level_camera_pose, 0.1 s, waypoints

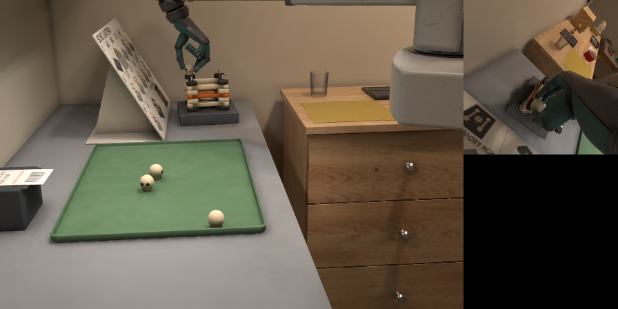R -123 290 1670, -23 97 -4, 96 24 18, 23, tips 14 28 122, 24 67 123, 5 66 122, -8 28 64, -17 31 57. Base. Camera 431, -1 31 95, 100 2 0
R469572668477597496596524518023t500500500i500500500m500500500r500500500l500500500 B500500500

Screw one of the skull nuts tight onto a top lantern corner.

R469572667480597488582524552024t500499500i500501500m500501500r500500499l501500501
